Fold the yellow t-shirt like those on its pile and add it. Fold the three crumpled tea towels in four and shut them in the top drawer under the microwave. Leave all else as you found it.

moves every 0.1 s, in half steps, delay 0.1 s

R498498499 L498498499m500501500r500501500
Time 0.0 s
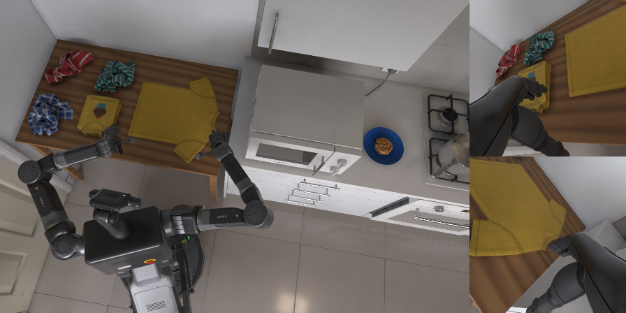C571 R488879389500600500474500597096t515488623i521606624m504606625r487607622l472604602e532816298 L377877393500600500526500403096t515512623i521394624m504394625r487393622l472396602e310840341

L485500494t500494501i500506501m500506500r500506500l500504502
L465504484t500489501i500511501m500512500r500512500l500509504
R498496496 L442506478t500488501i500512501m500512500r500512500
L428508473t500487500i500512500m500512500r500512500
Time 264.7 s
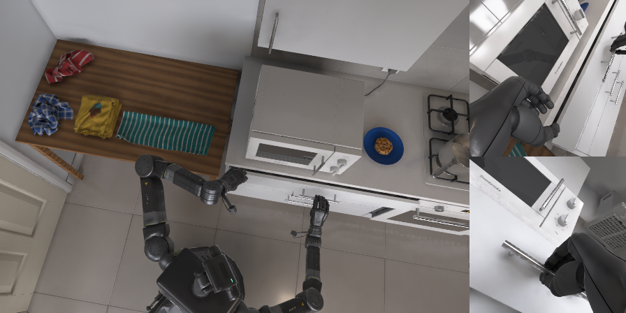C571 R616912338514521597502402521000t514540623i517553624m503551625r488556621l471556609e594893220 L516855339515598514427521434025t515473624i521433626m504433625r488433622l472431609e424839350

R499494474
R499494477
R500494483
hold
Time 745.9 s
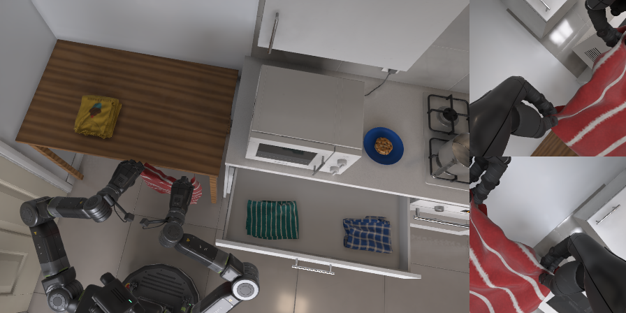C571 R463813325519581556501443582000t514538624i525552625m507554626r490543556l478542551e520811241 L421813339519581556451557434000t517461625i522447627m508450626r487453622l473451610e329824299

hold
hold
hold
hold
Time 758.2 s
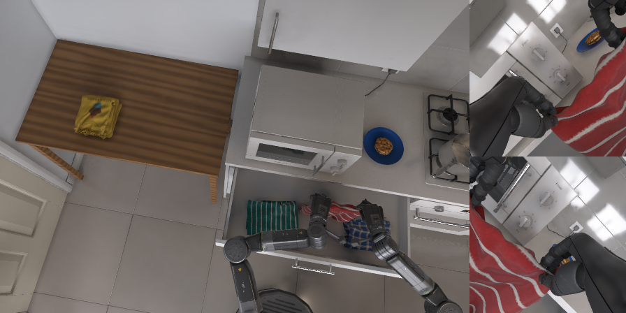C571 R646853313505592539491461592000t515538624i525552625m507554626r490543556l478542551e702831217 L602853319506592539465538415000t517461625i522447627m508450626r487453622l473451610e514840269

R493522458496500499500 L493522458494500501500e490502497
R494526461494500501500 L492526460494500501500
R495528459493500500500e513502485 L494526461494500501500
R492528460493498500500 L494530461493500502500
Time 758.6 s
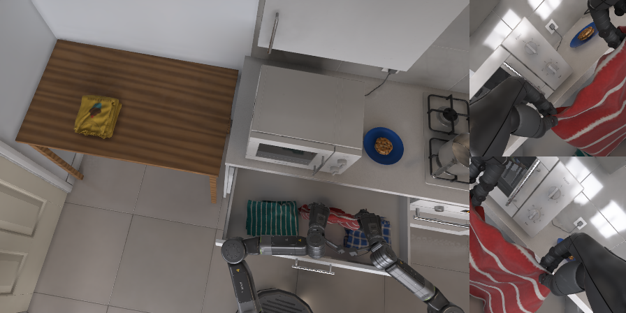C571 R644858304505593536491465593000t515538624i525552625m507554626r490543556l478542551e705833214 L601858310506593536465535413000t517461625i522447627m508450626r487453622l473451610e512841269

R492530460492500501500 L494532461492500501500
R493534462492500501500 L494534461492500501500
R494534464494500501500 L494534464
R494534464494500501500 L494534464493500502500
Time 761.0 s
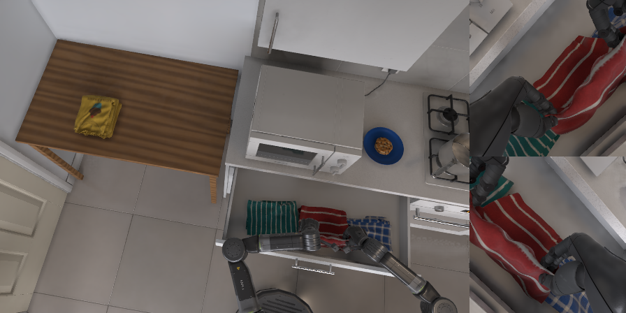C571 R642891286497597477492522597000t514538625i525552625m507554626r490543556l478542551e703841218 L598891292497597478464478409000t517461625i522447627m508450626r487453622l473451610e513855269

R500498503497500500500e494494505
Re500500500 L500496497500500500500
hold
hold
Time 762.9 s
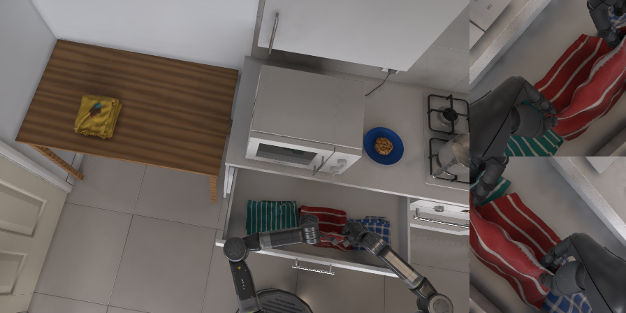C571 R642894291496597476492524597000t514538625i525552625m507554626r490543556l478542551e701842221 L598894297497597476464477410000t517461625i522447627m508450626r487453622l473451610e514855270

R501522526508500499500 L502522524508500499500
R502524524511500498500 L502524524511500498500
R503526522514500498500 L502528521514500498500
R503530520514500498500 L502530521514500498500
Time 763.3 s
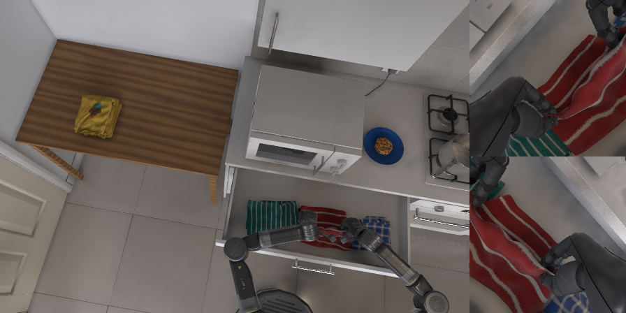C571 R642898297497598481492518598000t514538625i525552625m507554626r490543556l478542551e699845223 L599899303497598482464482409000t517461625i522447627m508450626r487453622l473451610e514858270

R503532520516500499500 L503532520514500498500
R503532520516500499500 L502530521516500499500
R503528520514500498500e499514502 L503528520517500497500
R503526520514500498500 L501528518514500498500
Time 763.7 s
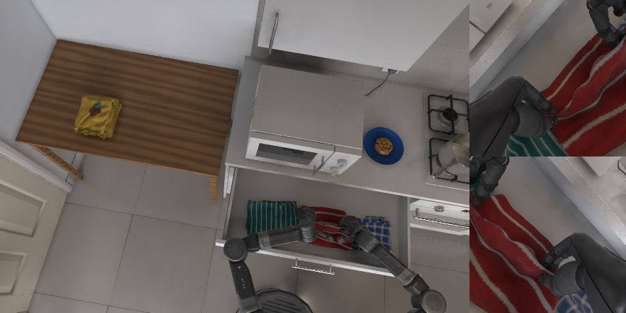C571 R643905302498600492492508599000t514538624i525552625m507554626r490543556l478542551e699849223 L599905308498600492463492407000t517461625i522447627m508450626r487453622l473451610e514862269

R501524518514500498500 L501526518512500497500
R503524517512500497500 L501522518511500498500
R502520514511500498500 L501520516511500498500
R502518511510500500500 L503516512508500499500e503506500
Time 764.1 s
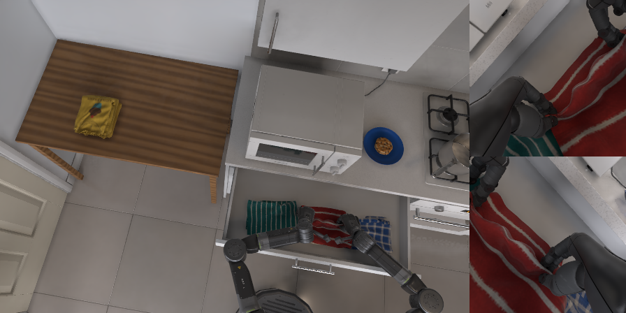C571 R643911306500600501492499600000t514538624i525552625m507554626r490543556l478542551e699852223 L600911313500600501463501407000t517461625i522447627m508450626r487453622l473451610e514865268

R501510508 L502510507506500499500e503502500
R500502503503500500500 L500502503
hold
hold
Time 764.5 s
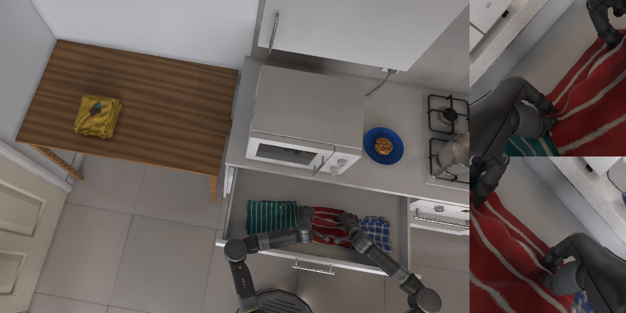C571 R644913309500600505492495600000t514538624i525552625m507554626r490543556l478542551e699854223 L600913315501600505463505407000t517461625i522447626m508450626r487453622l473451610e514866268

R500500503 L499500502
R501500506498500499500t505531484i496488494m498486491r500500501l500500501 L499502504t503468484i498520491m497509494r500496500l499497500
R501498506497500500500t502509495i499504499m499502497r500497503l501499503 L501502506499498502500t500491495i499501498m496494498r499486502l497486501
R501498506t501487499i500515500m499516499r500496506l501498507 L501502506497498500500t499515500i500485500m497480500r499477501l498477501
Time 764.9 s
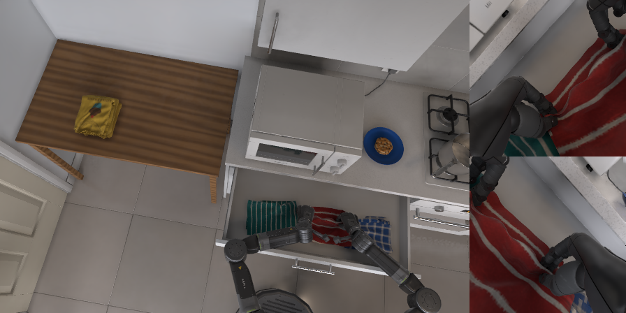C571 R644914309501600505492495600000t514538624i525552625m508554626r490543556l478542551e698854224 L600913315501600505463505407000t516461625i521447626m508450626r487452622l472450609e514866268

R501498506t500480500i501520500m499519500r500499505l500498505 L501498506t499521501i501481499m498477501r500476501l501481500
R499498504498500499500t500477501i499519500m499518501r500500504 L501496506t499524501i501480499m499482500r501486499l502488499
R499496504t500489501i499510500m499508500r500500502l500500502 L501496506t499511500i500490499m499492499r501494498l502493499
R501496506497500500500i499502500m499501500r500500502 L501498506497500500500t500503500i500498500m500498499
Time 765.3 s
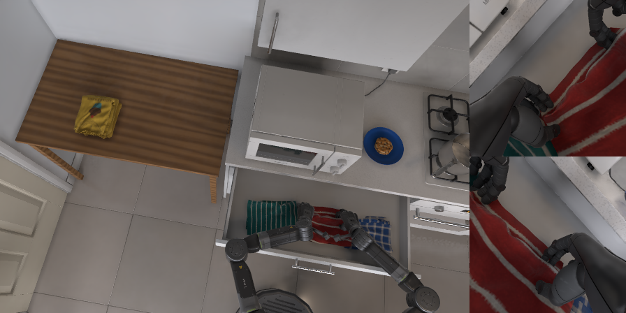C571 R644914311500600503492497600035t515522624i525572625m507573625r490540562l478539557e697854225 L601914317501600504464504407036t515478625i521428626m504427626r487427623l472428610e515866269

R501498506r500500502l501500502 L502498504t500499500
R501498506t500501500r500500502 L501496506i500501500m500501500
R501498506r500500502 L499498504
R499498504500500500500 L499498504497500500500
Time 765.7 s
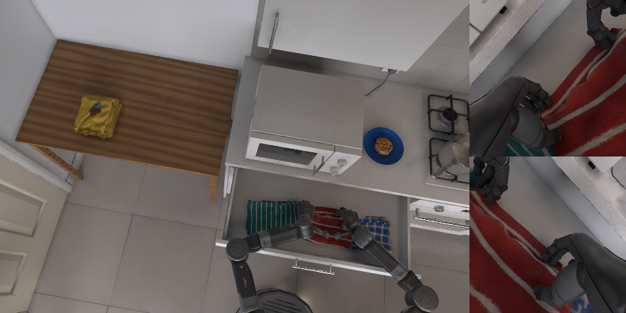C571 R644914312500600502492498600040t515519624i524574625m506574625r490540565l479539559e696854226 L601914318500600502464502407041t515481625i521426626m504425625r487426621l473424610e516866269

R499498504497500500500 L501498506
R501498506 L501496506
R501496506 L501498506
R501498506 L502498504498500499500
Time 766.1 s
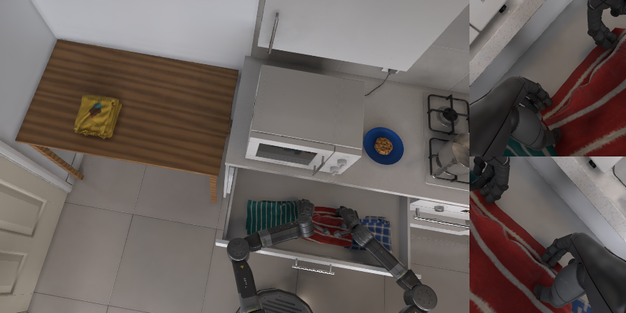C571 R644914313500600500492500600040t515519624i524574625m506574625r490540566l479539559e695854227 L601914320500600501464501407040t515481624i521426625m504426625r487426621l473424610e517866269

R500498503 L500498503
hold
hold
hold
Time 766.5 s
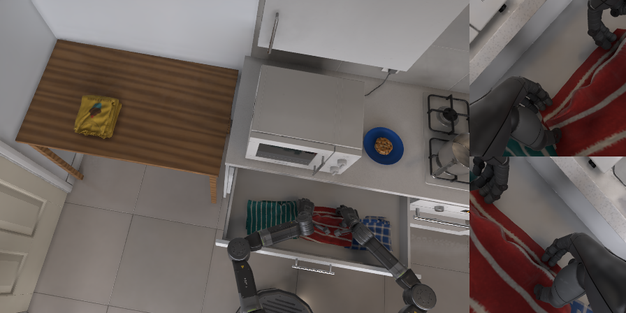C571 R644914314500600500492500600040t515519624i524574625m506574625r490540566l479539559e694855227 L601914321500600500464500407040t515481624i521426625m504426625r487426621l473424610e517866269

R500498497 L500500497502500501500
R500500497503500500500 L501500496504500501500
R500502497506500499500 L502502497507500500500
R500504497508500499500 L502502497508500499500
R500504497508500499500 L502504497508500499500
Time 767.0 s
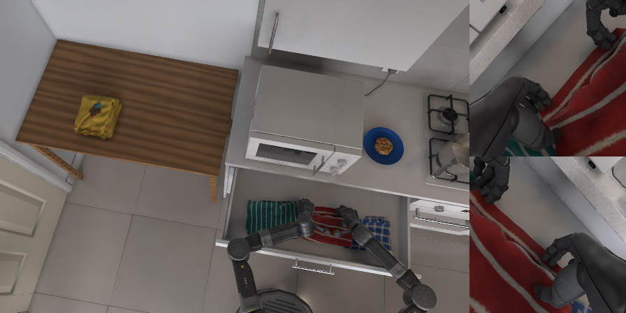C571 R644915314500600502492498600040t515519624i524574625m506574625r490540566l479539559e695855227 L601915321500600503464502407040t515481624i521426625m504426625r487426621l473424610e517866269

R500502497506500499500
R500500497503500500500 L500500497503500500500
hold
hold
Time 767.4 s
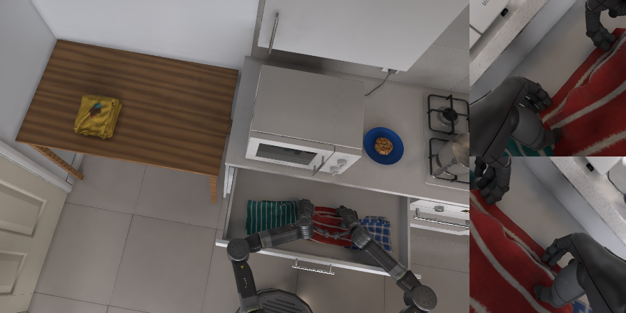C571 R644915314501600506492494599040t515519624i524574625m506574625r490540566l479539559e696856226 L602915321501600506464506407040t515481624i521426625m504426625r487426621l473424610e517867269

hold
R501498496503500500500m500499500 L500498497503500500500t500498500i500501500m500501500
R500496493506500499500t500505500i500496500m500495500 L499498494506500499500t500495500i500505500m500505500r500504500l500503500
R499496492506500499500 L499498492506500499500t500495500
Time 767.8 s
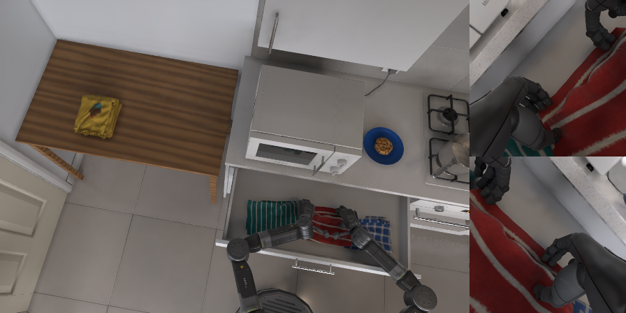C571 R644915314501600507492493599039t515519624i524574625m506574625r490540566l479539559e696856226 L602915320501600507464507407040t515481624i521426625m504426625r487426621l473424610e516867269

R498496493506500499500i500496500m500495500 L499496492506500499500t500495500i500505500m500505500r500504500l500503500
R498498493t500504500i500496500m500495500 L498498493506500499500t500495500i500505500m500505500r500504500l500504500
R499498492503500500500i500496500 L498498493t500495500i500505500m500505500r500504500l500504500
R500498493t500504500i500496500m500495500 L498498493500500500500t500495500i500505500m500505500r500504500l500504500
